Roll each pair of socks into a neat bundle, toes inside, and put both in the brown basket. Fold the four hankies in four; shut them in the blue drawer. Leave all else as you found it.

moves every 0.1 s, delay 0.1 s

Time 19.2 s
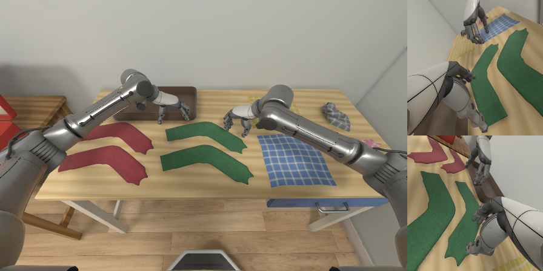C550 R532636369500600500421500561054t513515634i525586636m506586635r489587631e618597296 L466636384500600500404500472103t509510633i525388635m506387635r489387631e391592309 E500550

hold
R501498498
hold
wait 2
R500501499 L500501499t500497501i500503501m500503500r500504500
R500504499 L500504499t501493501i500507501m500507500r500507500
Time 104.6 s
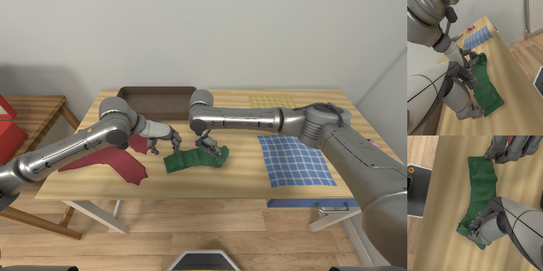C550 R512645347568567470439575526000t517539635i525554636m506555636r489552631e575583327 L463635343500600499404500472052t513483634i525415636m507415635r488415631e371597285 E500550

Rt502518494
Rt502518494
Rt502518494
Rt502518494
Rt502518494
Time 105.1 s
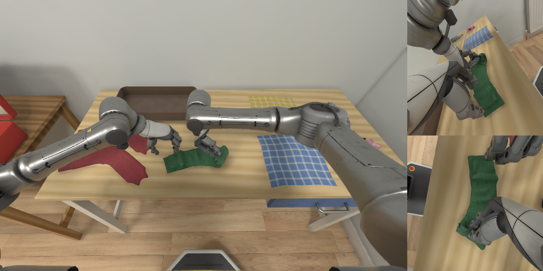C550 R512646347568567470439575527000t517539635i525554636m506555636r489552631e575583327 L463635343500600500404500472052t513483634i525415636m507415635r488415631e371597285 E500550

R501499499t502518494
Rt502518494
Rt502518494
Rt502518494
R501500499t502518494
R500502499500499500500t502518494
R499504499t502518494
R499505500500499500500t502518494
R498506500500498500500t502518494
R497506500500498499500t502518494
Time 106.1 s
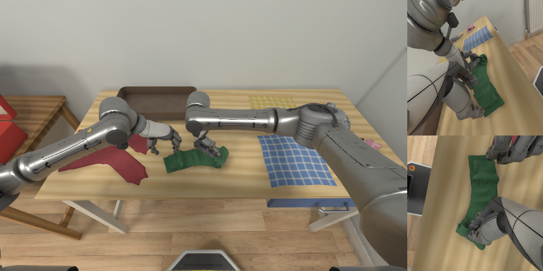C550 R511648347569566471439575525000t517539635i525554636m506555636r489552631e574584327 L463635343500600500404500472052t513483634i525415636m507415635r488415631e371597285 E500550

R497506501500498499500t502518494
R496505502500498500500t502518494
R495504501500498500500t502518494
R495502501500497500500t502518494
R494502502t502518494
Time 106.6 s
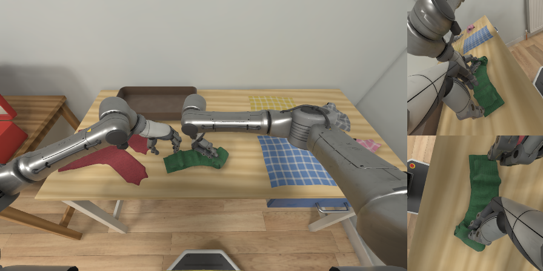C550 R509651348571565474439576523000t517539635i525554636m506555636r489552631e569585327 L463635343500600500404500472052t513483634i525415636m507415635r488415631e371597285 E500550

R494502502500498501500t502518494
R494502502501497501500t502518494
R494501502501497501500t502518494
R494501502500497501500t502518494
R494501502500497501500t502518494
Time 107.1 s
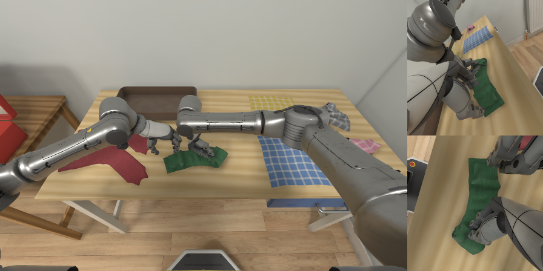C550 R505652350571566477437575520000t517539635i525554636m506555636r489552631e565585327 L463635343500600500404500472052t513483634i525415636m507415635r488415631e371597285 E500550

R495500502t502518494
R496500501501498501500t502518494
Rt502518494
Rt502518494
R501499499t502518494
